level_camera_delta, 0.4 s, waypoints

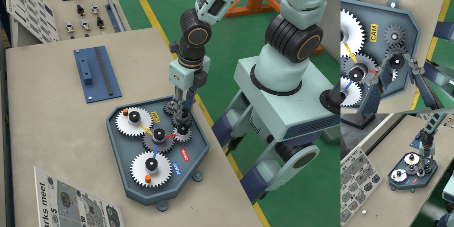R 90 727 653, 0 100 0, 71 -1 70, 34. Base. Camera 828, 5 75 65, 100 -7 0

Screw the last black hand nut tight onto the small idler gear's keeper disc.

R500500500500500500485
